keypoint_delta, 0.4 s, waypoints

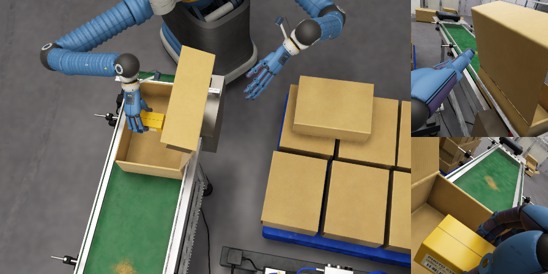R -371 1494 691, 17 98 -7, -20 -4 -98, 65, tips 14 0 144, 22 80 142, 6 80 142, -11 81 138. L 23 1379 834, -78 59 23, 27 -2 96, 31, tips 62 -120 84, 27 -161 111, 4 -173 117, -18 -163 112. Camera 2343, -9 92 37, 100 10 0

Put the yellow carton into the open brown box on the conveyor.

R513591510497499488504501518t500526502i499480495m500488497r500493499 L452557496495462532474450531t500500500i500500500r500501500
